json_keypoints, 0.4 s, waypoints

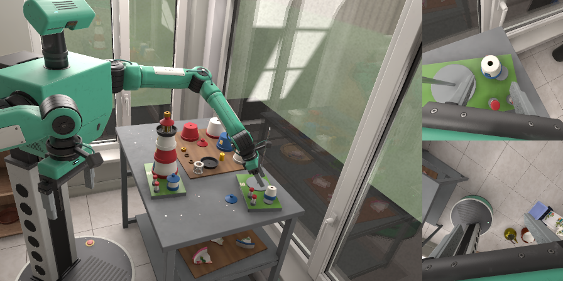R 413 -359 427, 0 0 -100, 0 -100 0, 110. L 746 382 117, 54 11 -83, 21 -98 0, 64. Base. Camera 874 -805 945, -27 83 -50, 93 36 11
{"right": {"points": [413.3, -359.1, 546.7, 413.1, -294.1, 426.8, 413.1, -424.1, 426.7]}, "left": {"points": [680.8, 368.8, 216.7, 754.8, 341.0, 117.1, 737.3, 423.3, 116.7]}, "base": [0.0, 0.0, 0.000]}

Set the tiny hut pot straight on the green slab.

{"right": {"points": [413.4, -359.4, 546.6, 413.2, -294.4, 426.6, 413.2, -424.4, 426.6]}, "left": {"points": [723.5, 368.7, 207.1, 804.1, 362.5, 109.0, 765.7, 437.3, 108.7]}, "base": [-0.1, 0.0, 0.000]}
